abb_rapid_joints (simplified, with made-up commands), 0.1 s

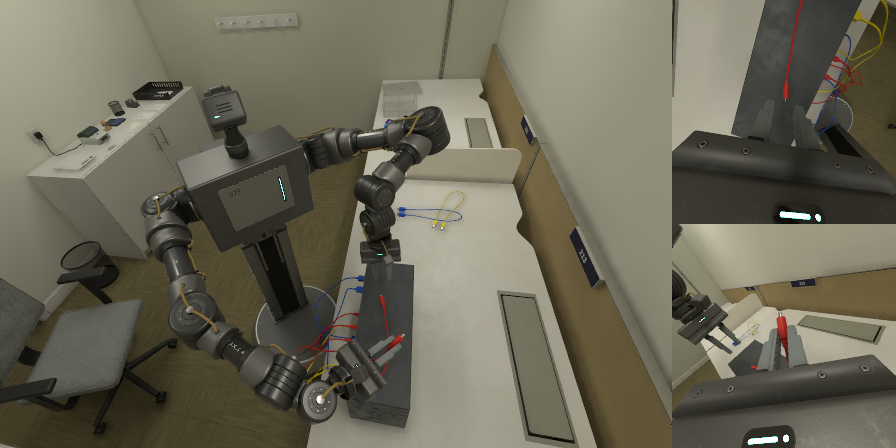R joints 85 6 -93 40 -14 60 -100, 698 78 420, -9 98 -16, 99 6 -15, 11. L joints 117 33 -114 124 -67 2 -36, 487 212 334, 20 -5 -98, -56 -83 -7, 27. Torso joints 808. Base. Camera 925 -137 1127, -63 31 -71, 52 85 -9
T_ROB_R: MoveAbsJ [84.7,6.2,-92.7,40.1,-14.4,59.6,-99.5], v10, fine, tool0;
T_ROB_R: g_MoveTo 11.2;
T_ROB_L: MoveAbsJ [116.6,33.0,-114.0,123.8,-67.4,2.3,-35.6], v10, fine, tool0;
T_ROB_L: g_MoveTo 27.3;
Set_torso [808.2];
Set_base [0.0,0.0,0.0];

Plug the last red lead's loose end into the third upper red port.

T_ROB_R: MoveAbsJ [84.7,6.1,-92.8,39.7,-14.3,59.9,-99.5], v20, fine, tool0;
T_ROB_R: g_MoveTo 0.0;
T_ROB_L: MoveAbsJ [112.9,32.9,-114.5,121.4,-67.0,3.8,-28.8], v150, fine, tool0;
